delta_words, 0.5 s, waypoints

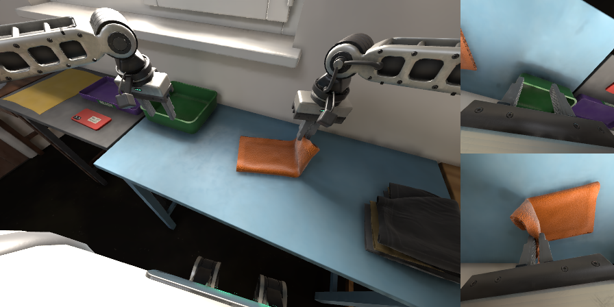R 201 345 336, -4 100 4, -99 -5 11, 9. L -193 317 397, 5 98 19, -97 0 25, 54. Base. Head 14 52. Camera 1232, 0 78 62, 100 0 0

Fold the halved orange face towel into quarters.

R left 25 up 9 away 2 tipnear 1 tipright 3 close 3 L right 0 B500500500
